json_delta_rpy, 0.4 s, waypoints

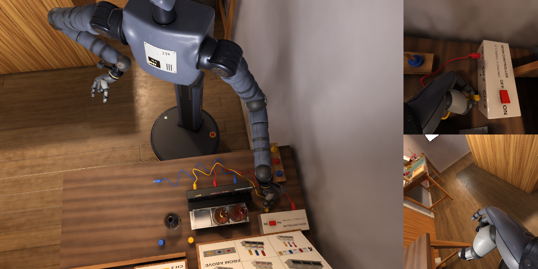R 220 -333 164, 82 3 -57, -20 -92 -35, 53, tips 15 0 124, 15 93 125, 6 43 74, -10 40 66, -22 39 59. L 402 605 45, 76 6 -65, 53 -63 57, 0, tips 12 -37 124, 16 -59 126, 7 -45 63, -10 -43 56, -22 -41 51. Base. Camera 639 341 1350, -33 -11 -94, -36 93 2

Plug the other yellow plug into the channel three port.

{"right": {"position": {"x": 0.4, "y": 0.1, "z": 0.2}, "rotation": {"roll": 0.3, "pitch": 0.0, "yaw": -0.5}, "thumb": {"thumb_x": 0.1, "thumb_y": 0.1, "thumb_z": 0.0}, "index": {"index_x": 0.0, "index_y": 0.2, "index_z": 0.0}, "ring": {"ring_x": 0.0, "ring_y": 0.0, "ring_z": 0.2}, "little": {"little_x": 0.5, "little_y": 0.2, "little_z": -0.9}}, "left": {"position": {"x": 15.6, "y": 7.4, "z": 0.3}, "rotation": {"roll": 0.0, "pitch": -0.1, "yaw": 0.0}, "thumb": {"thumb_x": 8.6, "thumb_y": -30.1, "thumb_z": -14.1}, "index": {"index_x": 5.5, "index_y": 31.7, "index_z": -15.9}, "middle": {"middle_x": 0.0, "middle_y": 0.0, "middle_z": -0.1}, "ring": {"ring_x": -0.2, "ring_y": -0.3, "ring_z": -0.1}, "little": {"little_x": 1.0, "little_y": 1.3, "little_z": 1.1}}, "base": {"forward": -0.1, "left": 0.0, "turn_left": 0.0}}
